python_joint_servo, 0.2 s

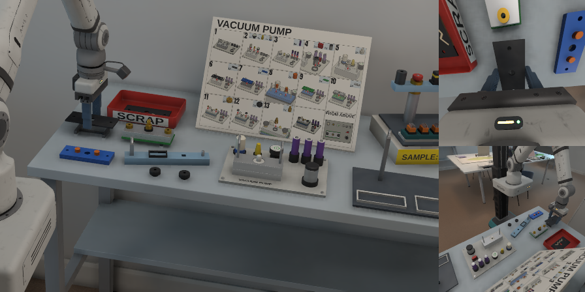R joints 10 42 103 0 34 -93, 594 -93 39, 1 0 -100, -99 13 -1, 55. Torso joints 480. Base. Camera -1063 -479 863, 89 3 -46, 7 -99 7
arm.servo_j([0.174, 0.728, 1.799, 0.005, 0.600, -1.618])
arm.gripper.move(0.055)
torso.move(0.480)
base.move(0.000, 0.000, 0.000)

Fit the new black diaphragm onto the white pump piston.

arm.servo_j([0.181, 0.639, 1.795, 0.005, 0.695, -1.624])
arm.gripper.move(0.045)
